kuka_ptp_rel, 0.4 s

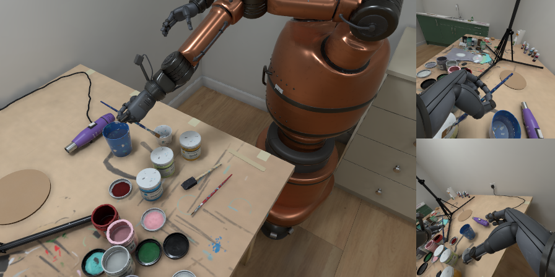R joints 13 38 -2 124 -48 -45 83, 526 -119 312, 30 89 -35, 91 -38 -18, 81, tips 13 -10 103, 18 89 104, 3 90 105, -11 90 102. L joints -34 98 -78 74 139 16 4, 734 178 219, 73 -35 -58, -34 -93 12, 0, tips 15 -29 90, 16 -41 91, 6 -38 53, -9 -36 47. Torso joints 246. Camera 599 828 784, -13 -67 -74, -98 19 0

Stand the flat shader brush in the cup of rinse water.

L: PTP_REL {A1 5.32, A2 9.28, A3 -13.31, A4 -16.58, A5 18.38, A6 0.80, A7 -1.72}
L: SET_thumb({thumb_x -1.2, thumb_y 1.2, thumb_z 0.2})
L: SET_middle({middle_x 0.0, middle_y -0.4, middle_z -1.3})
